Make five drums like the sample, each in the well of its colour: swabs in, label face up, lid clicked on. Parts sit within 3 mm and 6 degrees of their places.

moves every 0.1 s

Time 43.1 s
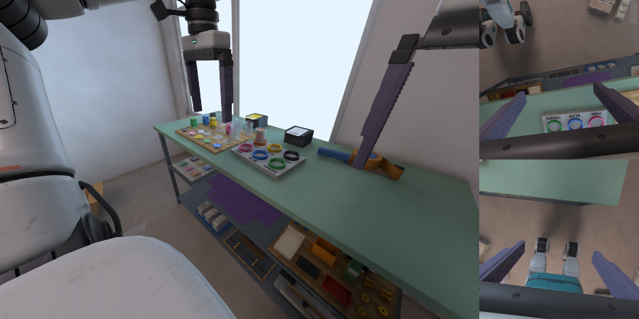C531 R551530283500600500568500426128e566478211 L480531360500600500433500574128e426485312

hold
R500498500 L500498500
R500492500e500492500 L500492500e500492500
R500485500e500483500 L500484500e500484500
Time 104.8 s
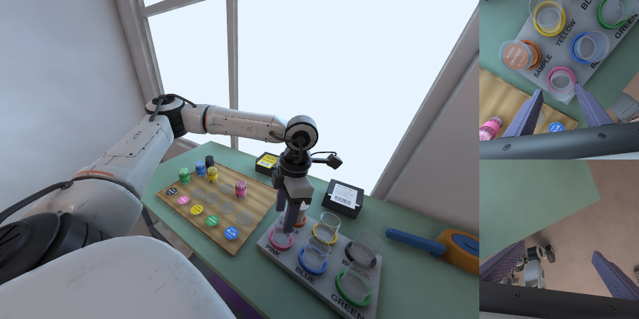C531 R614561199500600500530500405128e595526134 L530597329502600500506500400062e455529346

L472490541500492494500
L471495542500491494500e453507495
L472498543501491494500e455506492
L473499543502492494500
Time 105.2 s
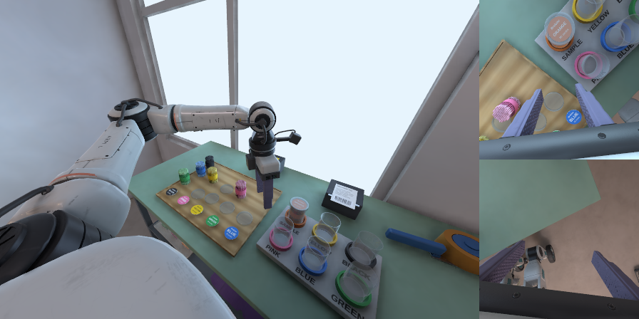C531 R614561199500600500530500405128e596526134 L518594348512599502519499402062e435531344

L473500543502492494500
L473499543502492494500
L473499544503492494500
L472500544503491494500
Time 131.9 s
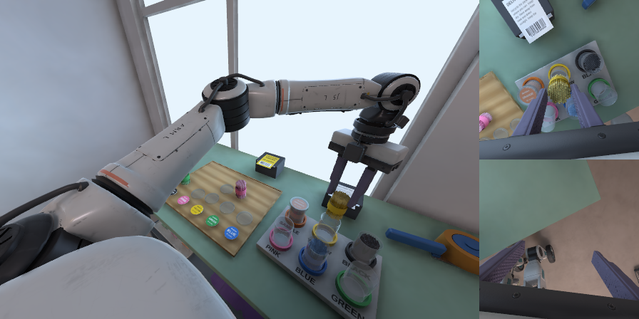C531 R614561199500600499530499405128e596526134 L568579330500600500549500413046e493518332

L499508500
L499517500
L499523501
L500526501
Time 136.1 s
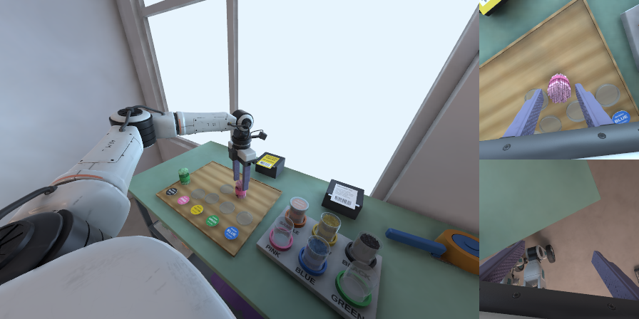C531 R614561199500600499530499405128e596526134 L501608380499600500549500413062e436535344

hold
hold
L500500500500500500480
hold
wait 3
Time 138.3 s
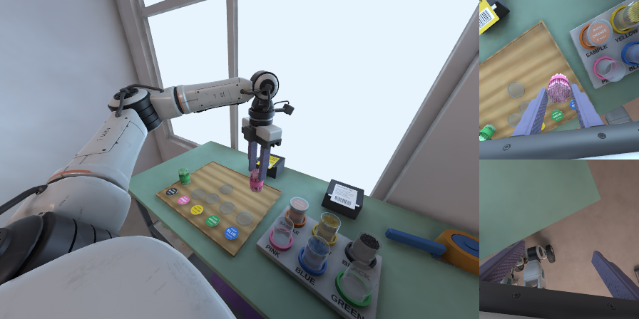C531 R614561199500600499530499405128e596526134 L515579355500600501549501413045e441524344

L526499456
L526500456
L526500456
L525500457499500499500
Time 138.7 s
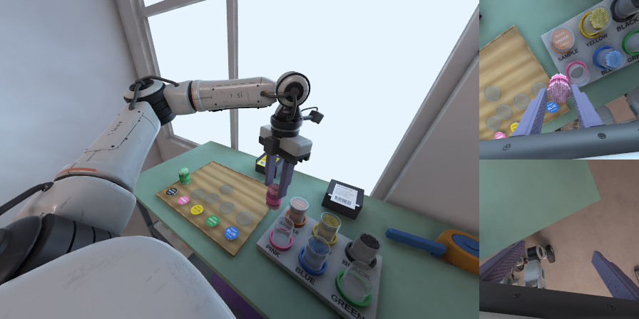C531 R614561199500600499530499405128e596526134 L526579336500600501549501413045e451520344

L521500465
L515500474
L509500486
hold
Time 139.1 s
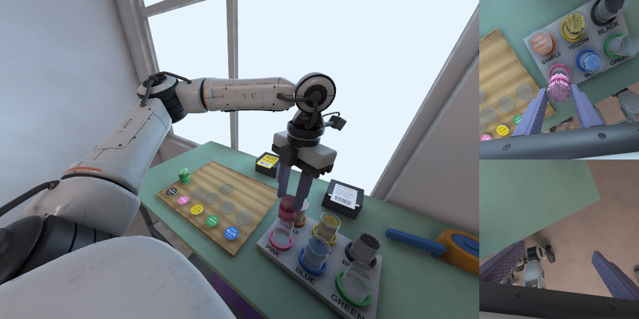C531 R614561199500600499530499405128e596526134 L532579326500600501549500413045e459518343

hold
hold
hold
L500509500e500500500
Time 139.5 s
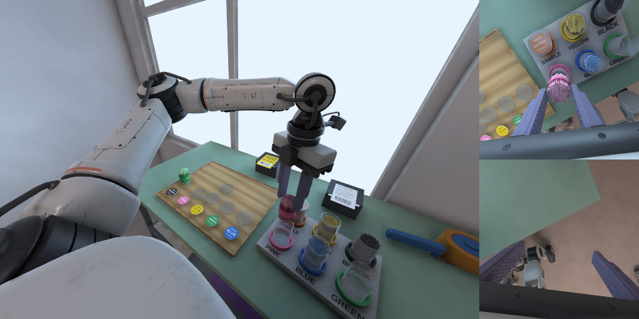C531 R614561199500600499530499405128e596526134 L532579326501600500549500413045e459518343

L500518500500500501500
L500523500
L500525500
L500528500
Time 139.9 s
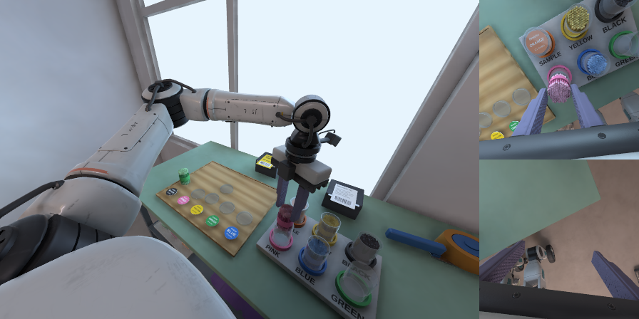C531 R614561199500600500530499405128e596526134 L532590326500600500549500413045e459521344

L500529500
L500526500
L500520500500500500510
L500511500500500500509
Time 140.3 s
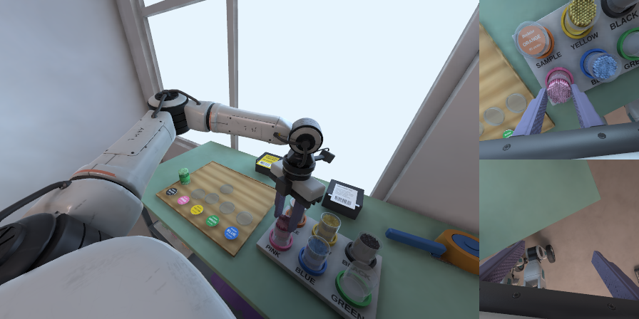C531 R614561199500600499530499405128e596526134 L532600326499600500549500413045e460526345

L500504500
hold
hold
hold
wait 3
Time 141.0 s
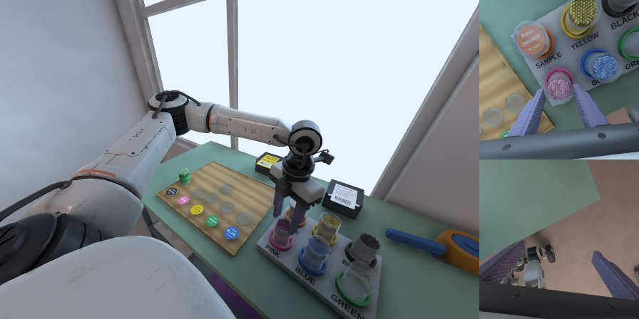C531 R614561199500600499530499405128e596526134 L532601326500600500549500413054e460526345

L494491505500500499507
L486484511
L474486520e468497499
L464493528e459502498
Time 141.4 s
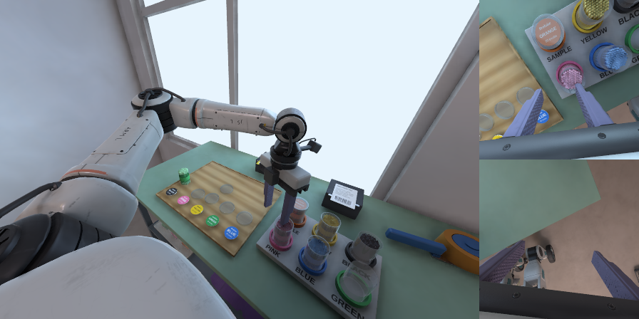C531 R614561199500600500530500405128e596526134 L524595333501600500549500413061e452525345

L458497531
L457499532
L458500533
L458500532
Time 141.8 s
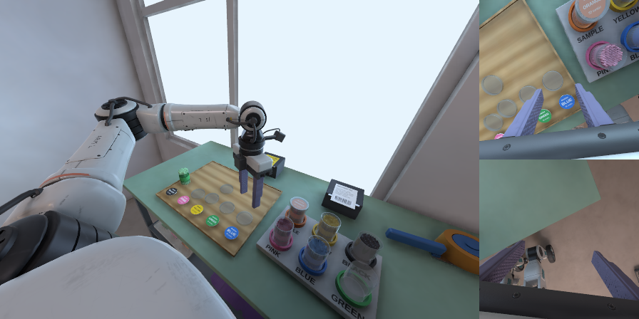C531 R614561199500600500530500405128e596526134 L505595347501600500549499413061e432530343

L458500532
L458500532
L458500533
L458501533
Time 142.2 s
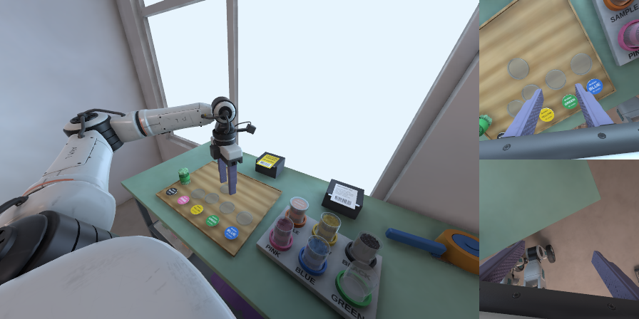C531 R614561199500600500530500405128e596526134 L487595361501600500549499413061e417536337

L458501532
L458500532
L458500532
L458500532
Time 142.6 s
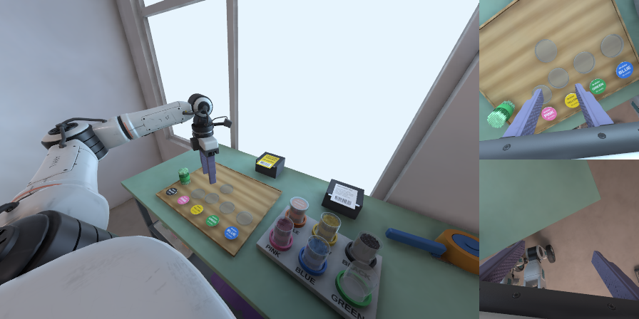C531 R614561199500600500530500405128e596526134 L468595376501600500549499413061e409540332

L458501532
L459501532
L459500532
L458501532
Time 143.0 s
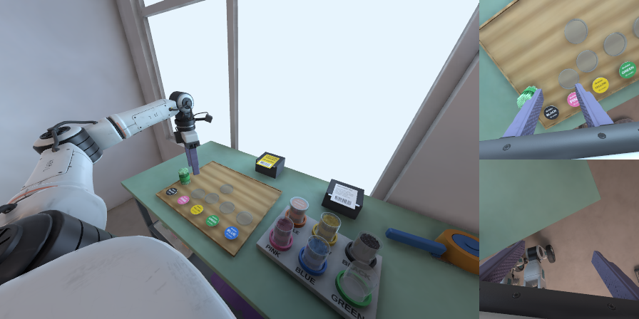C531 R614561199500600500530500405128e596526134 L450595390501600500549499413061e406541330

L458503532
L461505531500499501500
L471510524
L481514516
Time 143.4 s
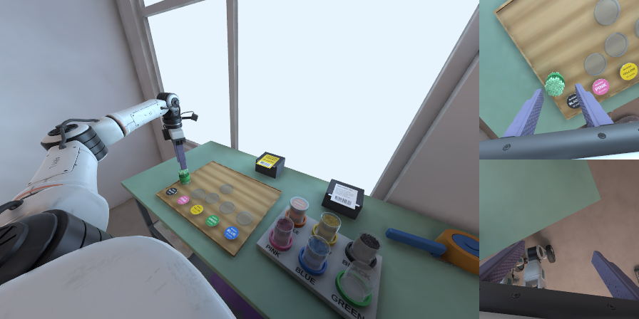C531 R614561199500600500530500405128e596526134 L435599401501600499550499413061e408541332

L491510508
hold
hold
hold
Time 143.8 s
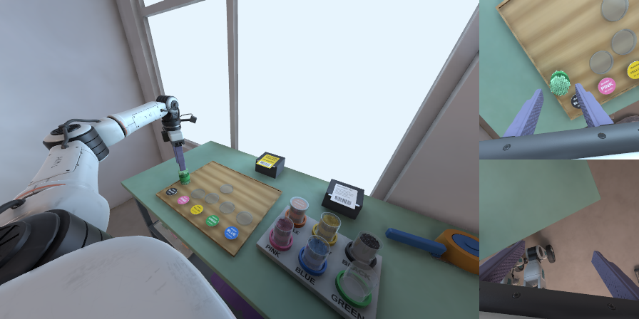C531 R614561199500600500530499405128e596526134 L434600402500600500550500413061e409541332

L502507500501501500500
L504515499
L503518499
L501516500
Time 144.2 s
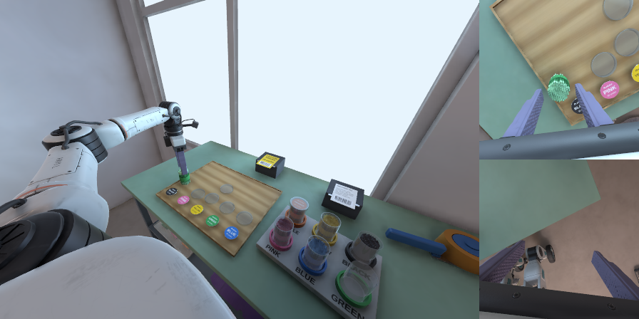C531 R614561199500600499530499405128e596526134 L435606402500600500549500413061e408542332

L500510500
hold
L500500500
hold
L500500500500500500481
hold
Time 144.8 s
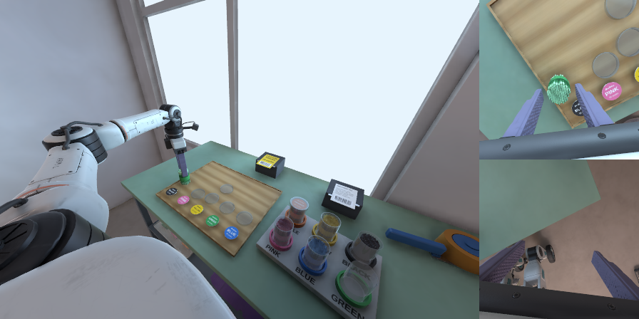C531 R614561199500600499530499405128e596526134 L435608402500600500549500413061e408542332

hold
hold
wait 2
L500500501500500500496
hold
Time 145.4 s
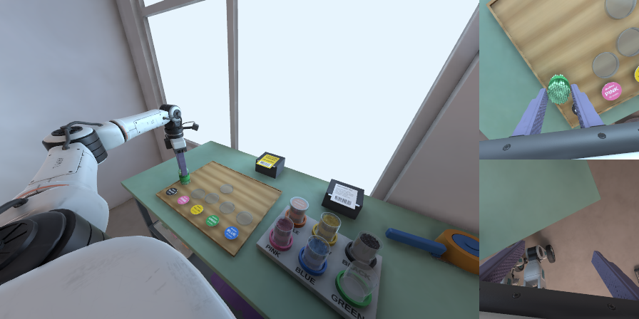C531 R614561199500600499530499405128e596526134 L435608402500600500549500413045e408542332

L500500500
hold
hold
L500486500
L501471499
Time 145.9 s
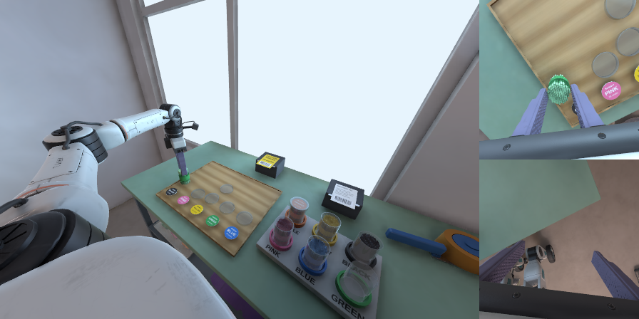C531 R614561199500600499530499405128e596526134 L435606402500600500549500413045e408542332

L506459495
L512454490
L520457483
L528464477
